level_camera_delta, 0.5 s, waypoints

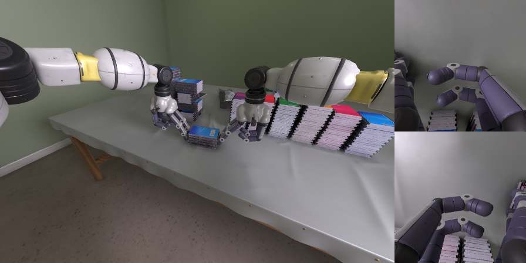R 272 442 574, 7 100 -2, -96 7 28, 83, tips 29 40 152, 29 148 218, -29 149 218, -29 34 156. L -198 449 712, -7 100 2, -96 -7 28, 82, tips 29 -40 152, 29 -148 218, -29 -148 218, -29 -34 156. Camera 474, 0 53 85, 100 0 0

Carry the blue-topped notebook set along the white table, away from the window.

R492503502502500506504t500500499i500505496m500505496r500500500 L514505496498500493505t500500501i500495497m500495498r500500501
